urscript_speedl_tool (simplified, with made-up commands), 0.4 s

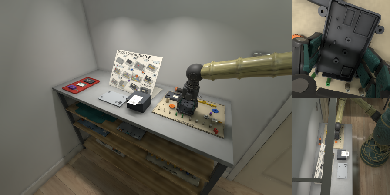R 243 452 584, 3 99 15, 91 4 -41, 75. Base. Camera 490, 0 55 83, 100 0 0

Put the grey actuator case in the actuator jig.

speedl(in_tool([0.015, -0.025, -0.154, 0.00, 0.00, -0.09]), a=5)
rq_move(106)
set_base([0.000, 0.000, 0.000])
